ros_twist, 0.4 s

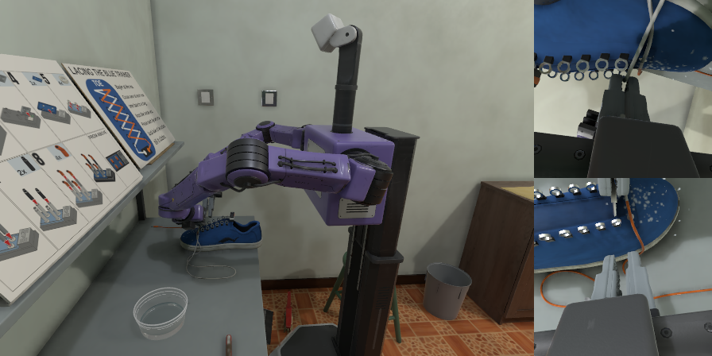R 495 -152 87, 8 61 -79, 99 -12 0, 12. L 510 -67 98, -26 -73 -64, 96 -20 -17, 4. Base. Camera 379 862 567, -11 -94 -31, -99 10 2

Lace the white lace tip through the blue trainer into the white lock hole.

right_twist: {linear: {x: -0.005, y: 0.029, z: -0.012}, angular: {x: -0.44, y: 0.07, z: -0.12}}
right_gripper: {position: 0.012}
left_twist: {linear: {x: -0.005, y: -0.020, z: -0.009}, angular: {x: 0.00, y: 0.00, z: 0.00}}
left_gripper: {position: 0.000}
cmd_vel: {linear: {x: 0.000, y: 0.000}, angular: {z: 0.000}}
